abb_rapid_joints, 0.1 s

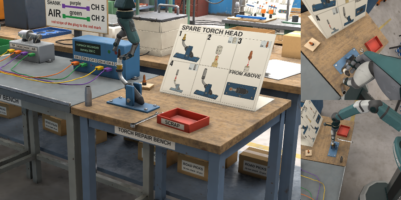R joints 27 60 74 46 67, 608 -233 198, 4 60 -80, -6 -80 -60, 25, tips 15 27 125, 24 67 125, 6 67 125. Torso joints 835. Base. Camera -988 -1070 582, 87 39 -30, 41 -91 1
MoveAbsJ [26.6,60.4,73.8,45.9,67.5], vmax, fine, tool0;
g_MoveTo 25.1;
Set_thumb [14.7,26.7,124.6];
Set_index [24.1,66.7,125.4];
Set_middle [6.0,66.9,125.3];
Set_torso [835.1];
Set_base [0.0,0.0,0.0];

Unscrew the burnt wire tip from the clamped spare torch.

MoveAbsJ [26.1,57.6,79.7,42.8,98.0], vmax, fine, tool0;
Set_thumb [14.7,26.3,124.2];
Set_index [24.1,67.3,125.4];
Set_middle [6.0,67.1,125.3];
Set_base [0.1,0.0,0.0];
